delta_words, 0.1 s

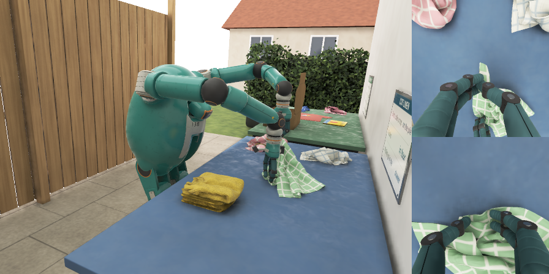R 285 447 1079, 0 100 0, -1 0 100, 33, tips 0 -26 146, 12 24 147, -12 25 147. L 373 336 1312, 2 100 1, 89 -1 -46, 0, tips 0 0 145, 12 -2 146, -12 -5 147. Base. Camera 1290, 1 26 97, 100 -4 0

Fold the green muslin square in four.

R down 6 tipaway 0 close 1t500500500i500500500m500500500 Lt500477485i500517490m500520489 B500500500
